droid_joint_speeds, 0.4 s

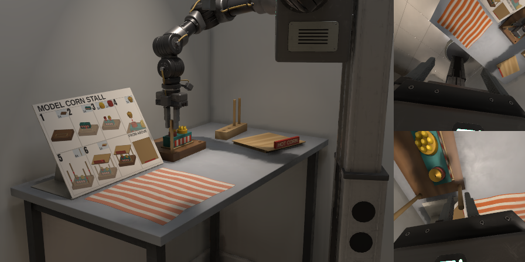R joints 81 36 -113 96 -63 -10 84, 491 -285 133, 0 0 -100, -90 43 0, 26. L joints 134 12 -84 129 -70 41 -143, 313 57 545, 0 0 -100, 0 -100 0, 110. Torso joints 904. Base. Camera 144 1375 519, 15 -96 -23, -99 -15 0

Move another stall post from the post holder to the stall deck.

[0.21, 0.35, 0.00, 0.33, -0.12, 0.06, -0.03, 0.64, -0.01, -0.02, -0.01, -0.01, 0.00, -0.01, 0.00, 0.00, 0.005, 0.000, 0.000, 0.000]
